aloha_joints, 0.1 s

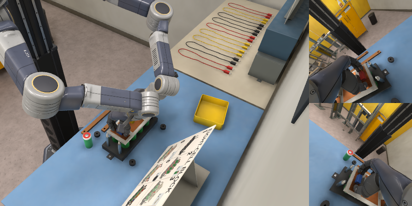R joints 11 75 -106 55 113 -95 -137, 431 -81 102, 0 0 -100, -100 2 0, 39, tips 15 20 124, 24 74 125, 6 74 126, -10 40 66, -21 39 60. L joints 6 72 -100 51 108 -98 -136, 433 56 102, 0 0 -100, 100 -1 0, 40, tips 15 -20 124, 23 -75 126, 6 -74 125, -10 -40 66, -21 -39 59. Torso joints 722. Base. Camera 829 -519 889, -34 59 -73, 83 55 5
[0.111, 1.260, -1.742, 0.885, 1.878, -1.707, -2.373, 0.42, 0.015, -0.020, 0.124, 0.023, -0.075, 0.126, 0.006, -0.074, 0.125, -0.010, -0.040, 0.066, -0.021, -0.039, 0.059, 0.190, 1.308, -1.849, 0.952, 1.965, -1.654, -2.383, 0.41, 0.015, 0.020, 0.124, 0.024, 0.074, 0.125, 0.006, 0.074, 0.126, -0.010, 0.040, 0.066, -0.021, 0.039, 0.060, 0.722, 0.000, 0.000, 0.000]

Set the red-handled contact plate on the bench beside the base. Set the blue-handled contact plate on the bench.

[0.112, 1.261, -1.742, 0.886, 1.878, -1.707, -2.373, 0.35, 0.015, -0.025, 0.124, 0.023, -0.068, 0.125, 0.006, -0.070, 0.125, -0.010, -0.041, 0.066, -0.021, -0.039, 0.059, 0.192, 1.309, -1.849, 0.955, 1.965, -1.654, -2.382, 0.36, 0.015, 0.024, 0.124, 0.024, 0.070, 0.125, 0.006, 0.069, 0.126, -0.010, 0.040, 0.067, -0.021, 0.039, 0.060, 0.722, 0.000, 0.000, 0.000]
